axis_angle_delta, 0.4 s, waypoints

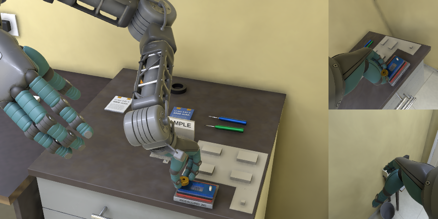R 571 -60 1243, 46 52 -72, 81 -58 10, 96, tips 15 -12 123, 21 106 124, 4 106 125, -13 107 122. L 475 296 847, 1 0 -100, 0 -100 0, 26, tips 15 -26 125, 23 -67 125, 6 -68 126, -10 -40 66. Base. Camera 966 -362 1547, -54 65 -53, 77 64 -1

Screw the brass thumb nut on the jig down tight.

right position: 0.0 0.0 0.0
left position: 0.0 0.0 0.0; rotation: 0.11 0.27 0.96 1.0; gripper: 2.0; thumb: 0.0 -0.6 0.0; index: 0.0 0.4 0.0; middle: 0.0 0.6 0.0; ring: 0.0 0.0 0.0
base: 0.0 0.0 0.0
